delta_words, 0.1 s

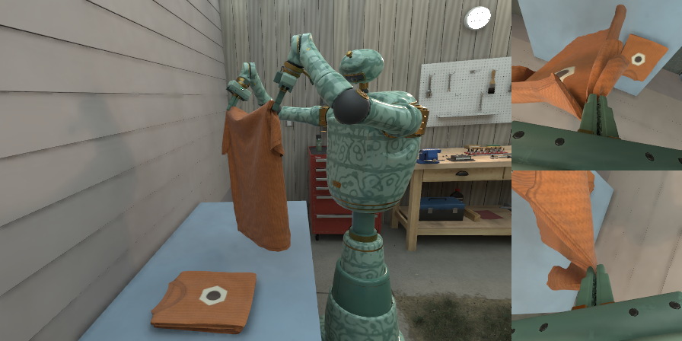R -127 33 1331, -49 82 -29, -70 -57 -43, 2. L 70 29 986, -44 86 24, -13 20 -97, 3. Base. Camera 723, -2 25 97, 100 7 0

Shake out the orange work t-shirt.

R right 0 tipaway 0 close 2 L right 0 tipaway 0 close 3 B500500500
